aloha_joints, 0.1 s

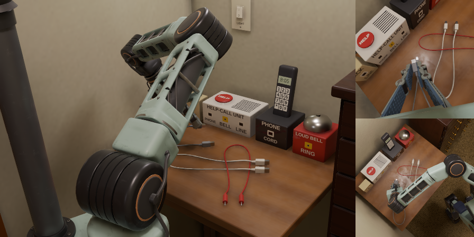R joints -32 64 60 80 94 -83 120, 417 495 94, 50 -13 -85, -25 -97 0, 14. Torso joints 329. Camera -122 -553 707, 37 81 -46, 89 -45 -7
[-0.553, 1.125, 1.053, 1.398, 1.637, -1.452, 2.101, 0.10, 0.329]

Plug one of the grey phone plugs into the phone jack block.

[-0.552, 1.136, 1.102, 1.345, 1.650, -1.410, 1.931, 0.06, 0.329]
